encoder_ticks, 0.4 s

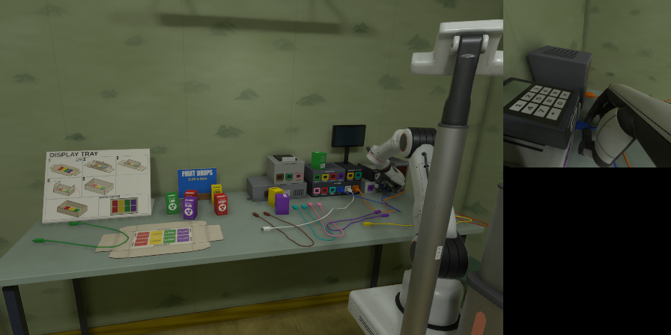R joints 18 34 81 -61 50 104, 770 -334 845, 45 -4 -89, -11 -99 -1, 2, tips 22 49 154, 26 79 158, 9 64 89, -14 62 79, -32 60 72. Torso joints 344. Base. Camera -563 671 1391, 94 -21 -27, -21 -98 1
2251,2432,2967,1354,2619,3230,2,22,49,154,26,79,158,9,64,89,-14,62,79,-32,60,72,344,0,0,2048

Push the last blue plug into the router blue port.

2247,2449,2941,1359,2632,3217,0,28,76,141,32,53,140,9,64,88,-15,62,79,-31,60,72,344,0,0,2048
